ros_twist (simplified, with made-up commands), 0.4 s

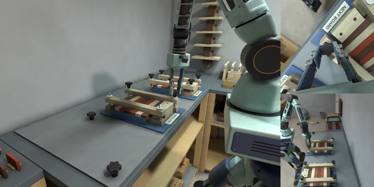R 325 -256 133, 2 1 -100, 67 74 3, 35. Base. Camera 147 590 401, 38 -87 -32, -92 -40 0

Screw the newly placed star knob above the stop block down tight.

twist: {linear: {x: 0.000, y: 0.000, z: 0.000}, angular: {x: 0.00, y: 0.00, z: 0.01}}
gripper: {position: 0.050}
cmd_vel: {linear: {x: 0.000, y: 0.000}, angular: {z: 0.000}}
